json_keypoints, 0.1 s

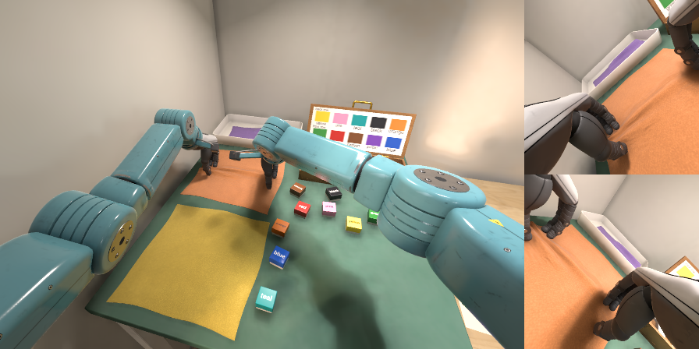R 692 -23 15, 1 0 -100, 99 -14 1, 29, tips 15 15 125, 21 58 126, 5 59 126. L 743 155 16, 0 -1 -100, -98 18 0, 25, tips 15 -23 125, 21 -61 126, 4 -63 125. Base. Head 0 40. Camera 172 0 462, 77 0 -64, 0 -100 0
{"right": {"points": [691.0, -23.3, 135.5, 667.8, -19.9, 15.2, 716.6, -27.0, 15.7], "thumb": [14.7, 14.5, 124.7], "index": [21.0, 58.5, 125.7], "middle": [4.6, 59.2, 125.6]}, "left": {"points": [743.0, 156.1, 135.6, 721.1, 159.4, 15.6, 764.9, 151.3, 15.7], "thumb": [15.1, -22.6, 125.2], "index": [21.2, -61.1, 125.6], "middle": [4.2, -63.1, 125.3]}, "base": [0.0, 0.0, 0.000], "head": [0.001, 0.699]}

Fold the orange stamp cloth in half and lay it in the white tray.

{"right": {"points": [691.5, -23.6, 133.5, 671.9, -20.9, 13.2, 714.2, -27.1, 13.8], "thumb": [14.7, 15.9, 124.7], "index": [21.0, 52.5, 125.7], "middle": [4.6, 53.2, 125.6]}, "left": {"points": [743.7, 156.1, 133.4, 726.7, 158.6, 13.4, 761.2, 152.2, 13.5], "thumb": [15.1, -25.6, 124.2], "index": [21.2, -55.9, 124.9], "middle": [4.2, -58.1, 125.3]}, "head": [0.003, 0.699]}
